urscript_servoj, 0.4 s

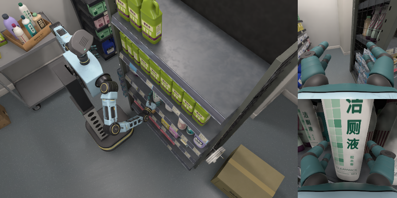R joints -49 39 12 106 5 35 120, 393 -350 96, 94 34 0, 34 -94 0, 90, tips 19 -53 131, 19 53 131, -19 53 131, -19 -53 131. L joints -7 92 -85 111 70 85 72, 267 365 106, 94 -34 0, -34 -94 0, 89, tips 18 52 131, 19 -52 131, -19 -52 131, -19 52 131. Torso joints 734. Base. Camera -178 -1009 1655, 28 38 -88, 77 -64 -3
servoj([-0.8492, 0.6813, 0.2013, 1.8422, 0.0908, 0.6033, 2.0894]) # right
rq_move(49) # right
set_thumb([0.019, -0.053, 0.131]) # right
set_index([0.019, 0.053, 0.131]) # right
set_middle([-0.019, 0.053, 0.131]) # right
set_ring([-0.019, -0.053, 0.131]) # right
servoj([-0.1145, 1.6063, -1.4898, 1.9319, 1.2298, 1.4885, 1.2527]) # left
rq_move(53) # left
set_thumb([0.018, 0.052, 0.131]) # left
set_index([0.019, -0.052, 0.131]) # left
set_middle([-0.019, -0.052, 0.131]) # left
set_ring([-0.019, 0.052, 0.131]) # left
set_torso([0.734])
set_base([0.000, 0.000, 0.0000])

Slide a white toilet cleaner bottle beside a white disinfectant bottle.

servoj([-0.8422, 0.6852, 0.1974, 1.8434, 0.0920, 0.5926, 2.0904]) # right
rq_move(101) # right
set_thumb([0.019, -0.041, 0.131]) # right
set_index([0.019, 0.040, 0.131]) # right
set_middle([-0.019, 0.041, 0.131]) # right
set_ring([-0.019, -0.042, 0.130]) # right
rq_move(54) # left
set_thumb([0.019, 0.052, 0.131]) # left
